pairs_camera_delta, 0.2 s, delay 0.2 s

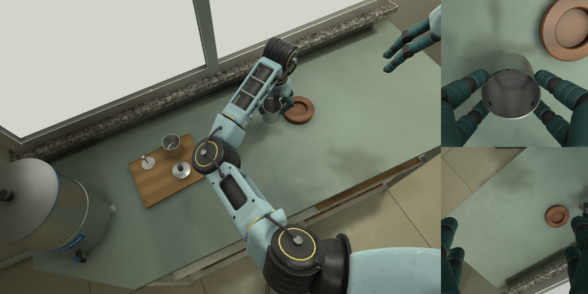R 400 -163 533, 10 44 89, -97 -16 19, 112, tips 19 -66 131, 19 66 131, -19 66 131, -19 -66 131. L 168 -129 873, 9 45 89, 99 0 -11, 46, tips 19 28 131, 19 -34 131, -19 -33 131, -19 26 131. Base. Camera 864, -10 -44 -89

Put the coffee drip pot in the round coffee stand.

R: position x=+0 y=+0 z=+0 ring ring_x=+0 ring_y=+0 ring_z=+0 | L: position x=+104 y=-39 z=+27 rotation rx=+0.6 ry=+0.1 rz=+0.0 grip=-15 thumb thumb_x=+0 thumb_y=-4 thumb_z=+0 index index_x=+0 index_y=+9 index_z=-1 middle middle_x=+0 middle_y=+8 middle_z=-1 ring ring_x=+0 ring_y=-7 ring_z=-2 | base forward=+0 left=+0 turn_left=+0.0
